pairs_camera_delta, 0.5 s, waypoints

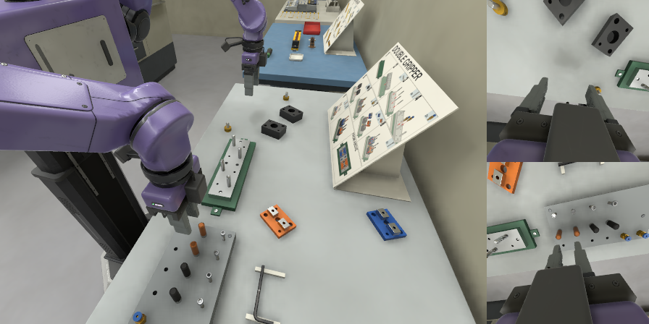R -104 105 416, 2 73 68, -24 66 -71, 26. L 30 -268 804, 1 74 68, -27 65 -71, 76. Base. Camera 471, 0 -73 -68

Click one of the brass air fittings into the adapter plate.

R: position x=-59 y=+95 z=-89 rotation rx=-0.3 ry=-1.0 rz=+0.4 | L: position x=+0 y=+0 z=+0 rotation rx=+0.1 ry=+0.0 rz=+0.0 | base forward=+0 left=+0 turn_left=+0.0
